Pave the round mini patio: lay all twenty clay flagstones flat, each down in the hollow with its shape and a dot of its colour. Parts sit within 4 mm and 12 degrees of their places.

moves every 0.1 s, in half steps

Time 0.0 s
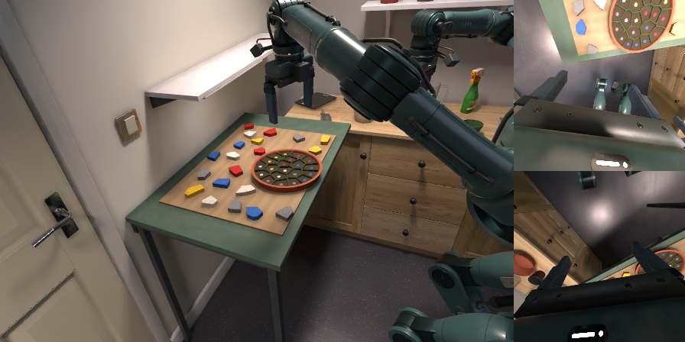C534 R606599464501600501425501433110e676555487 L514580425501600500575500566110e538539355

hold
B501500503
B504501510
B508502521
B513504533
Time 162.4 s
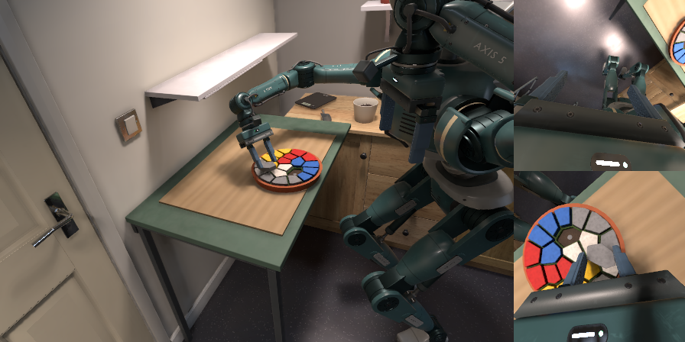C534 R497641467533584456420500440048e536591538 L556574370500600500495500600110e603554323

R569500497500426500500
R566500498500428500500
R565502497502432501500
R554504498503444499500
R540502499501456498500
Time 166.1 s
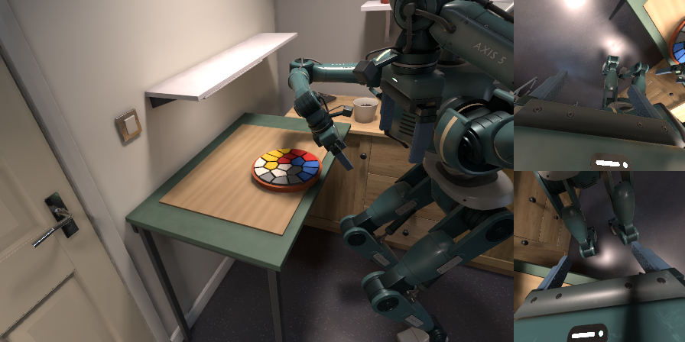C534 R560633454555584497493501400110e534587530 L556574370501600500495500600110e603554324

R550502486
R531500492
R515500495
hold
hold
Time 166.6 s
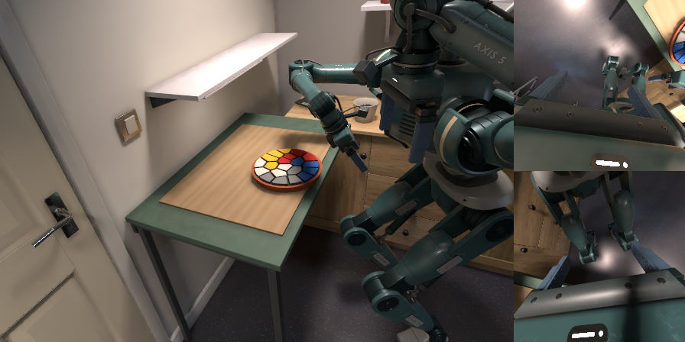C534 R568633451555584497493501400110e533587528 L556574370500600500495500600110e603554324

hold
hold
hold
hold
hold
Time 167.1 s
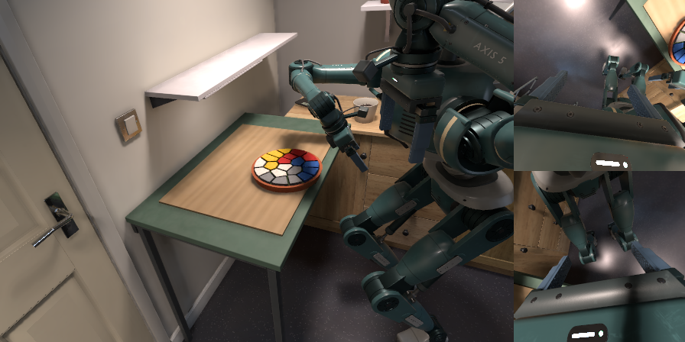C534 R568633452555584497493501400110e533587528 L556574370500600500495500600110e603554324

hold
hold
hold
hold
hold
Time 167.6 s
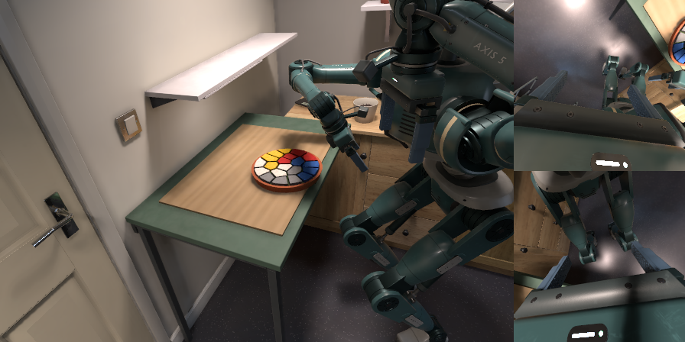C534 R568633452555583497493501400110e533587528 L556574370500600500495500600110e603554324

done
